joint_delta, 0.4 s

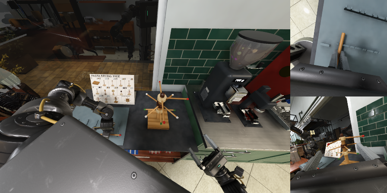R joints 22 55 -89 117 36 25 -144, 373 -130 1092, 48 84 24, 87 -50 0, 110. L joints 49 58 -110 112 -60 -42 78, 228 432 829, -11 23 -97, 90 44 0, 9. Torso joints 917. Base. Camera 119 37 1610, 58 31 -75, 47 -88 0

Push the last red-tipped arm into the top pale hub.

R500499500497500501501500 L554491488550426493494491 T501 B500500500
